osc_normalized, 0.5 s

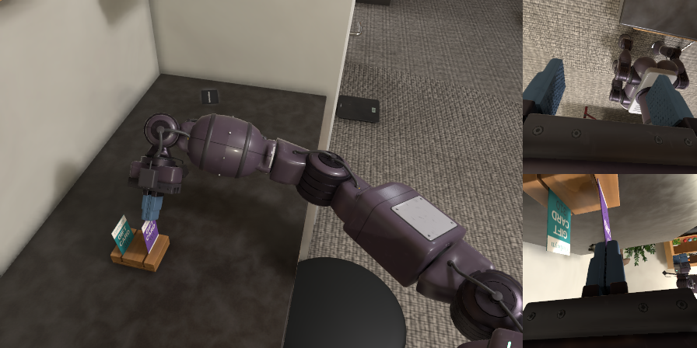R 852 -325 116, -1 67 -74, -100 1 2, 0. L 510 367 103, 0 0 -100, 0 -100 0, 94. Camera 528 200 770, 13 -72 -68, -98 -21 3

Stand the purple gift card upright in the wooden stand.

[0.035, 0.016, -0.052, 0.000, 0.000, 0.000, 1.00, 0.000, 0.001, 0.000, 0.000, 0.000, 0.000, -1.00]
